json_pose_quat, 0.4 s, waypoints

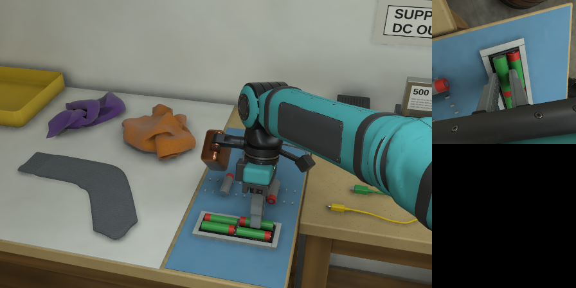R 577 -283 29, -9 24 -97, -35 90 26, 17. Camera 206 343 684, 50 -67 -55, -81 -59 -2
{"arm": {"position": [0.577, -0.283, 0.029], "rotation": [0.025, 0.181, -0.975, -0.129], "gripper": 0.017}}

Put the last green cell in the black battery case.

{"arm": {"position": [0.577, -0.283, 0.026], "rotation": [0.024, 0.180, -0.975, -0.129], "gripper": 0.000}}
